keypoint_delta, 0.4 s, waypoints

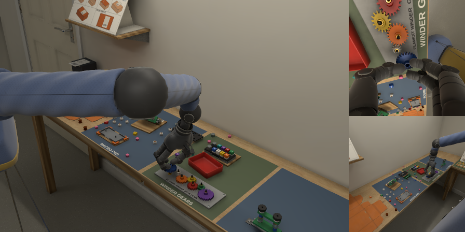R -11 851 1141, -28 95 14, -84 -17 -51, 5, tips 0 -15 159, 15 15 160, -15 9 159. Base. Camera 1699, 1 49 87, 100 -1 0

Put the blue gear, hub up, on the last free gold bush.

R500512500496498499504500504t500503498i500497499m500500500 B500500500
